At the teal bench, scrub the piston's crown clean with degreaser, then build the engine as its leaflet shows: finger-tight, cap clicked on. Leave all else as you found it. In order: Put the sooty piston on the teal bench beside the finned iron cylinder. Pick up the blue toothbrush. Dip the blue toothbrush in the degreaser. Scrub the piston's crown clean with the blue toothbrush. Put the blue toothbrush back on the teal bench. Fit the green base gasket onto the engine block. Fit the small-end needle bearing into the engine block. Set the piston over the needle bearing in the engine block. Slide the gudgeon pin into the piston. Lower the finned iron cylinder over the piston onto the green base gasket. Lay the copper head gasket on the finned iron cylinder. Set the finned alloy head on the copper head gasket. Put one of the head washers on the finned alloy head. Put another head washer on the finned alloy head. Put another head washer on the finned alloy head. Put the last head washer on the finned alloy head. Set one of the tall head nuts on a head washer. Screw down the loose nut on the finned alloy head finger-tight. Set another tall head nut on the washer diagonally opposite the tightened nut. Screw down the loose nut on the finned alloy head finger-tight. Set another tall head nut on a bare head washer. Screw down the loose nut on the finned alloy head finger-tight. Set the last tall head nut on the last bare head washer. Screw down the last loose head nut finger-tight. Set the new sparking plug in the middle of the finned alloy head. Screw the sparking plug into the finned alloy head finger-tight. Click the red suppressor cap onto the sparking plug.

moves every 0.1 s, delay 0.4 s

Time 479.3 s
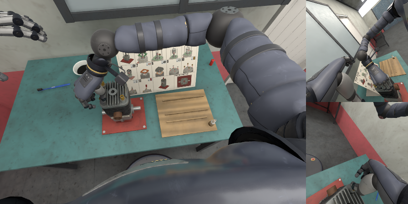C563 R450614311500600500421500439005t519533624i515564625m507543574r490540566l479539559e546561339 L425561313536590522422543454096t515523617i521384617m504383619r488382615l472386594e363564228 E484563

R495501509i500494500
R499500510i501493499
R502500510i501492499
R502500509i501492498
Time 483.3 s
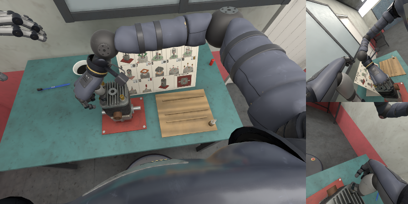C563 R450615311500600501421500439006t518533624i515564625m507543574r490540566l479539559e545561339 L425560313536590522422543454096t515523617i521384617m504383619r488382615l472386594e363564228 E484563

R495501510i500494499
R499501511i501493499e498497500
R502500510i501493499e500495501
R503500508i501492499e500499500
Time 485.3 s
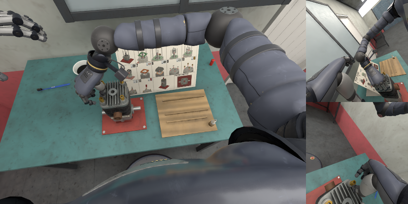C563 R448615314499600501421500439011t510528624i515564625m507543574r490540566l479539559e545561338 L425561313536590522422543454096t515523617i521384617m504383619r488382615l472386594e363564228 E484563

R516500516t499502500
R519501522t496496501
R509501514t496495501
R498500507i500499500
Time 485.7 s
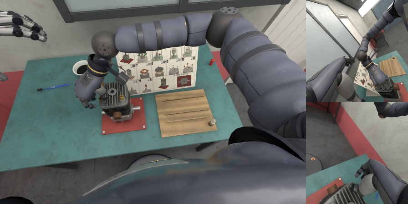C563 R449615311499600500421500439007t519532624i515564625m507543574r490540566l479539559e544561339 L425560313536590522422543454096t515523617i521384617m504383619r488382615l472386594e362564228 E484563

R494500508i500495499
R495500509t499499500i500494499
R498501510i500493499
R501501510i500492499e499495501
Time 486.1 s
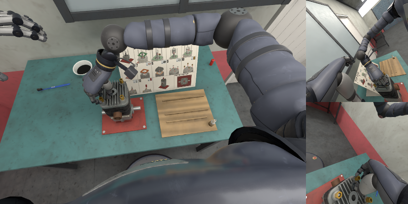C563 R454615316499600500421499438009t516532624i515568626m507543574r490540566l479539559e550562339 L425560313536590522422543454096t515523617i521384617m504383619r488382615l472386594e362564228 E484563

R503500509e500495501
R496500500i501491499e495498500
R484500484
R482500478
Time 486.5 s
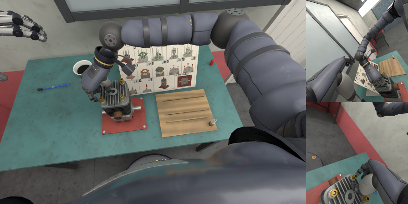C563 R453615319500600500421500439011t515530624i515568626m507543574r490540566l479539559e549562339 L425560313537590522422543454096t515523617i521384617m504383619r488382615l472386594e363564228 E484563

R493500486i500501500
R503499493i500504500
R506500493t503504499
R505500491t505505499i500503500
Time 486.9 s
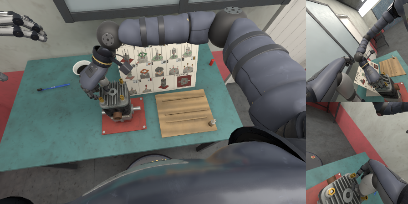C563 R449615318500600500421500439007t515530624i516560625m507543574r490540566l479539559e545561339 L425561313536590522422543454096t515523617i521384617m504383619r488382615l472386594e362564228 E484563

R502500489t506506499i499502500
R500500489t506508499
R498500490t505510499
R504500500t502510499
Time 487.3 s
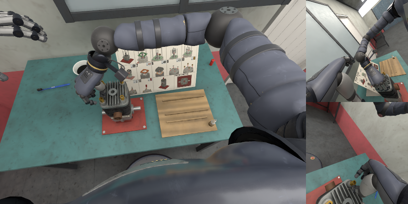C563 R448615314500600501421500439012t511526625i516562625m507543574r490540566l479539559e544561338 L425561313536590522422543454096t515523617i521384617m504383619r488382615l472386594e362564228 E484563

R517500516t500505499
R519500522t498498500
R508500514t497496500
R498500507
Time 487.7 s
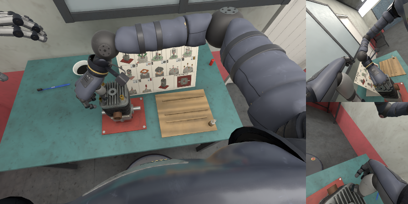C563 R449615311500600500421500439009t518529624i515563625m507543574r490540566l479539559e544561339 L425561313536590522422543454096t515523617i521384617m504383619r488382615l472386594e362564228 E484563

R494500508i500495500
R495500510i500494499
R499500511i501493499
R502501510i501493499
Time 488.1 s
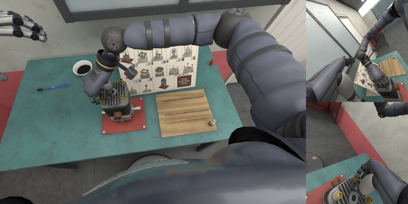C563 R454615316499600500421499438009t516532624i515568626m507543574r490540566l479539559e549562339 L425560313536590522422543454096t515523617i521384617m504383619r488382615l472386594e362564228 E484563

R502500508i501492499
R496500499i501491498e494497500
R484500484e482495500
R482500478
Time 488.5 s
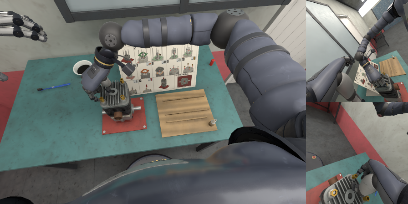C563 R453615319499600500421500438010t515530624i514568626m507543574r490540566l479539559e549562339 L425561313537590522422543454096t515523617i521384617m504383619r488382615l472386594e363564228 E484563

R492500485i500501500
R503499493i499504501
R507500493t502504500i499504501
R505500491t504505500
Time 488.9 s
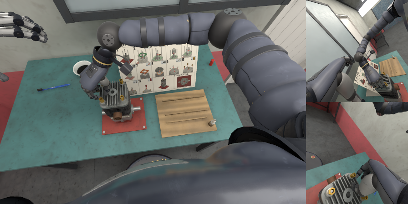C563 R449616318500600500421500439006t515530624i516559625m507543574r490540566l479539559e545562338 L425561313536590522422543454096t515523617i521384617m504383619r488382615l472386594e362564228 E484563

R502500489t505506500i500502500
R499500489t506508499
R498500490t505510499
R504500500t503510498
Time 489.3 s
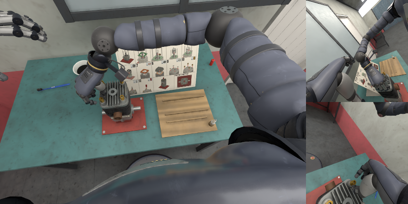C563 R449615314500600501421500439012t511526624i515562625m507543574r490540566l479539559e545561338 L425561313536590522422543454096t515523617i521384617m504383619r488382615l472386594e362564228 E484563

R517500516t500507498
R519500521t498499500
R508500514t497496501
R497500507
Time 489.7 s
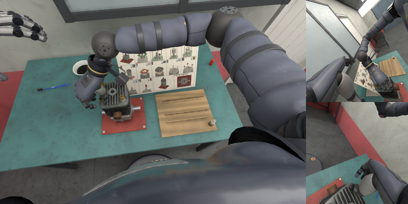C563 R449616311500600500421500439009t518529625i515564625m507543574r490540566l479539559e544561339 L425560313536590522422543454096t515523617i521384617m504383619r488382615l472386594e362564228 E484563

R493501508t499497500i500495499
R495501510
R498501511i499494499
R501500511i500493499
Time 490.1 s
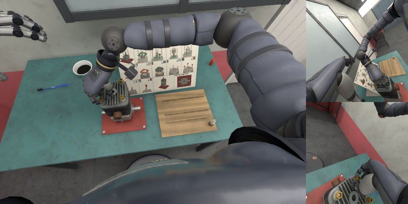C563 R454615316499600500421499438008t516532624i515568626m507543574r490540566l479539559e550562339 L425560313536590522422543454096t515523617i521384617m504383619r488382615l472386594e362564228 E484563

R503500509i500492499
R496500499e495497500
R484500483i500494498e482495500
R482500478i500497499
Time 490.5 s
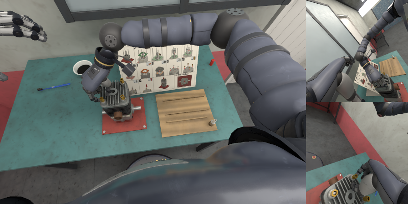C563 R453616319499600500421500438011t515530624i515568626m507543574r490540566l479539559e549562339 L425561313537590522422543454096t515523617i521384617m504383619r488382615l472386594e363564228 E484563

R492500485i500501500
R503499492t500502500i499504501
R507500493t502505500
R505500491t504506500
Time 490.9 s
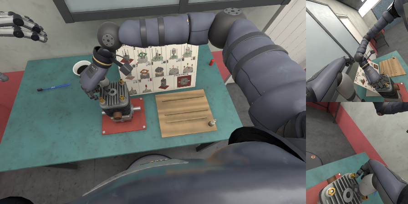C563 R449616318500600500421500439007t515530624i516560625m507543574r490540566l479539559e545561339 L425561313536590522422543454096t515523617i521384617m504383619r488382615l472386594e362564228 E484563

R502500489t505507499i500502500
R499500489t506508499
R498500491t505510498i500501500
R504500500t502510498
